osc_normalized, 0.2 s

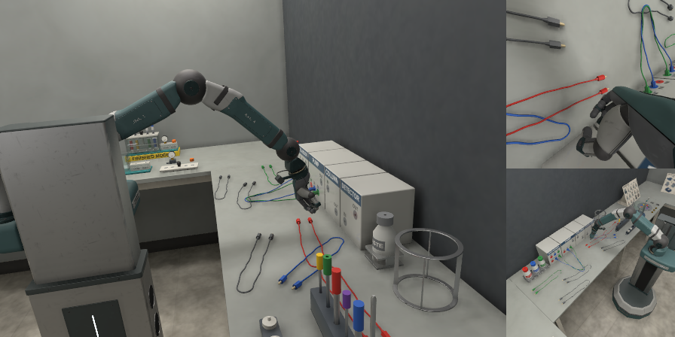R 90 -666 87, -54 -48 -69, 78 1 -62, 11, tips 17 28 106, 17 66 108, 7 43 74. Base. Camera -934 -331 588, 95 -12 -30, -15 -99 -8

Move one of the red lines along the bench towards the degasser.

[-0.069, 0.007, -0.014, -0.014, -0.041, -0.124, 0.84, 0.002, 0.021, -0.012, 0.007, -0.024, -0.012, 0.000, 0.000, 0.000, 0.000, 0.000, 0.000]
